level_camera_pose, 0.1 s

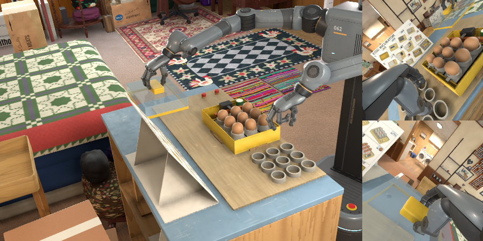R -184 777 1625, -16 98 -8, -90 -18 -39, 43, tips 16 16 124, 26 75 125, 6 75 125, -13 42 57. L 297 797 1260, -1 100 0, 99 1 14, 51, tips 17 -13 124, 27 -80 124, 6 -80 125, -13 -40 67. Base. Camera 1704, -4 51 86, 100 9 0
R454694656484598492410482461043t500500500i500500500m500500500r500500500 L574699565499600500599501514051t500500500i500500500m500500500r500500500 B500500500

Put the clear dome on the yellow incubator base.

R453695655484598493410483460027t503528493i499487497m500486496r500499500 L573700564499600500599501514050 B487500498
